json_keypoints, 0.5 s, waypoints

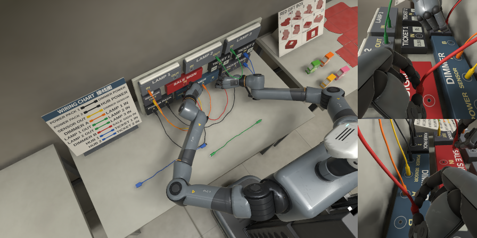R 703 -100 81, 78 7 -62, 9 97 23, 0, tips 17 34 107, 25 56 109, 6 45 63, -14 43 56. L 697 107 179, 77 -1 -64, -16 96 -21, 0, tips 17 -34 108, 25 -56 109, 6 -45 63, -14 -43 56. Base. Camera 122 504 1279, 37 -22 -90, -50 -86 0
{"right": {"points": [609.3, -108.7, 155.8, 701.8, -109.9, 78.8, 703.7, -90.4, 83.4], "thumb": [16.7, 33.6, 107.4], "index": [24.7, 55.5, 109.3], "middle": [5.6, 45.1, 63.3], "ring": [-13.5, 42.6, 56.0]}, "left": {"points": [604.5, 108.5, 255.6, 695.5, 117.1, 177.2, 698.8, 97.7, 181.5], "thumb": [17.2, -33.9, 108.0], "index": [24.7, -55.8, 109.3], "middle": [5.6, -45.4, 63.0], "ring": [-13.6, -43.1, 56.0]}, "base": [0.0, 0.0, 0.000]}

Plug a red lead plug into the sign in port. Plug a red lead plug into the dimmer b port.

{"right": {"points": [627.9, -100.9, 120.1, 721.1, -103.2, 43.9, 723.1, -83.8, 48.4], "thumb": [19.5, 45.7, 101.4], "index": [23.7, 44.5, 102.3], "middle": [5.6, 45.1, 63.7], "ring": [-13.5, 43.1, 56.3]}, "left": {"points": [625.6, 97.5, 225.4, 717.8, 105.9, 148.4, 721.0, 86.6, 152.7], "thumb": [19.0, -46.0, 102.0], "index": [23.7, -43.7, 102.2], "middle": [5.6, -45.1, 63.2], "ring": [-13.6, -43.1, 57.0]}, "base": [-0.1, 0.0, 0.000]}
